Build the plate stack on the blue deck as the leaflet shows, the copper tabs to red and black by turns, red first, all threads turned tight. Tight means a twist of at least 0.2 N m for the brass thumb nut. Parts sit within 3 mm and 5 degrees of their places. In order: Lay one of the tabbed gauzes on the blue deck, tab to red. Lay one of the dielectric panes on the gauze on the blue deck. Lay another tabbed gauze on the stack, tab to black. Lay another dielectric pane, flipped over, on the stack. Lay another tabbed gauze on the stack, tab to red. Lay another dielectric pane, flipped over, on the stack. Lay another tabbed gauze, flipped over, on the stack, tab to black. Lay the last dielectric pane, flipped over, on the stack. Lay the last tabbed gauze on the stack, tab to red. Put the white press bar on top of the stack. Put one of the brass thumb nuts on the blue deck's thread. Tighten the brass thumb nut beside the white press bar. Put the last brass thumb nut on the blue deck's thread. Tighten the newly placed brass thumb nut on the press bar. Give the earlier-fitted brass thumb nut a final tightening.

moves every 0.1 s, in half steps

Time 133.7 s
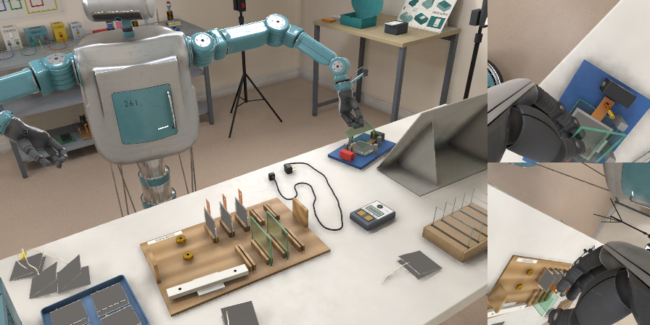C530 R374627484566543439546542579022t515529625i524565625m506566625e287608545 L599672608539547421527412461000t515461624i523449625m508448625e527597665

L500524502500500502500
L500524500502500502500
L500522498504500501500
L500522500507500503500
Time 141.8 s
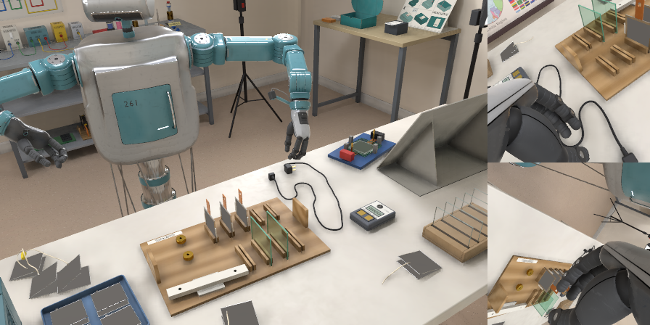C530 R374628484566543439546542579022t515529625i524565625m506566625e287608545 L530667553468594510464479591022t515472624i524435625m506434625e534609642

L468500475490534485500
L468500475489532483500
L465500473489532483500
L465500473489532483500
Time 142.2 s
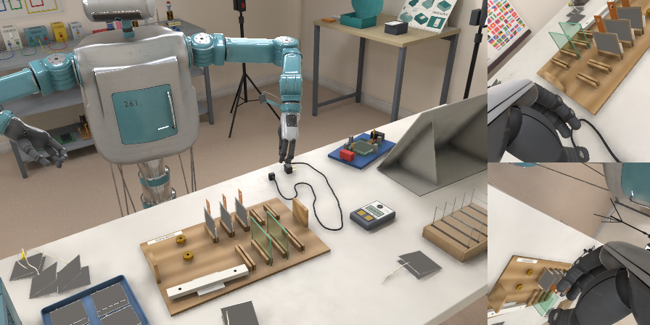C530 R374627484566543439546542579022t515529625i524565625m506566625e287608545 L524667547482598508486489598022t515472624i524435625m506434625e534611638

L467500473487532484500
L467500473487532484500
L468500475487532484500
L466500475487530482500
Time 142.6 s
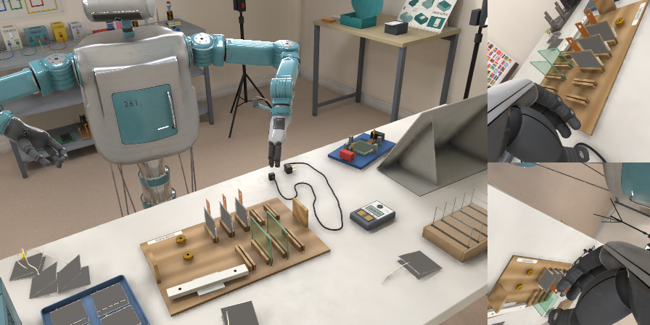C530 R374627484566543439546542579022t515529625i524565625m506566625e287608545 L516667540497600501512499599022t515472624i524435625m506434625e534613634

L466500475487530482500
L465500473485530482500
L466500475485530482500
L468500477485528482500
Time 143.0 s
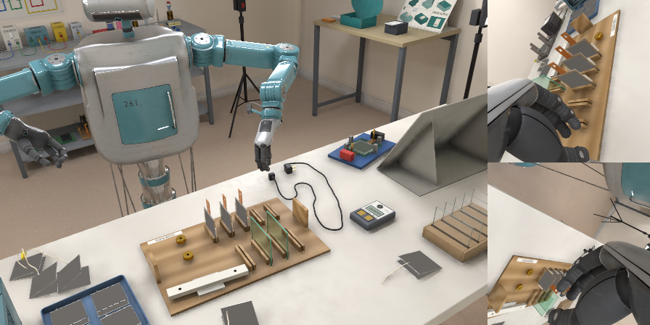C530 R374627484566543439546542579022t515529625i524565625m506566625e287608545 L509667534510599490535506594022t515472624i524435625m506434625e533615630

L481500485490516489500
hold
L500500500500500500500
hold
L498500498500502498500
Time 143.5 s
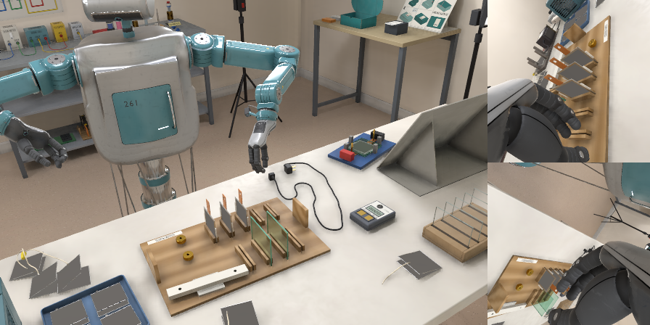C530 R374627484566543439546542579022t515529625i524565625m506566625e287608545 L507667532514598484542509591022t515472624i524435625m506434625e533616629

L486502490493512491500
L473502480487522484500
L466502475485526480500
L465502473483528478500
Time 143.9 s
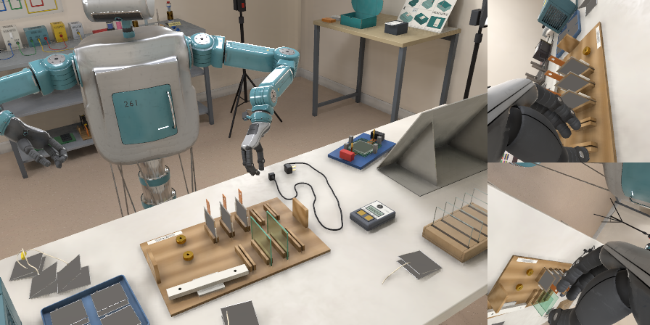C530 R374627484566543439546542579022t515529625i524565625m506566625e287608545 L502667528521594475554510583022t515472624i524435625m506434625e533617626

L466502475483526478500
L466500475481526479500
L466502475480524477500e495508481
L465502473480524477500
